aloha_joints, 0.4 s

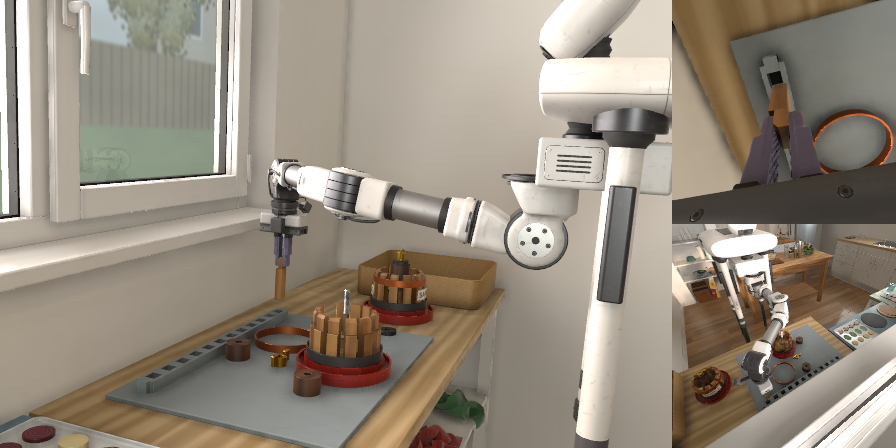R joints -6 99 95 56 81 91 41, 861 -248 166, 1 0 -100, -100 1 -1, 11. Torso joints 667. Base. Camera 147 1206 494, 36 -92 -14, -93 -37 5
[-0.106, 1.721, 1.653, 0.972, 1.406, 1.580, 0.722, 0.10, 0.667, 0.000, 0.000, 0.000]

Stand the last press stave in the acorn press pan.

[-0.431, 1.774, 1.589, 1.467, 1.369, 1.572, 0.715, 0.00, 0.667, 0.000, 0.000, 0.000]
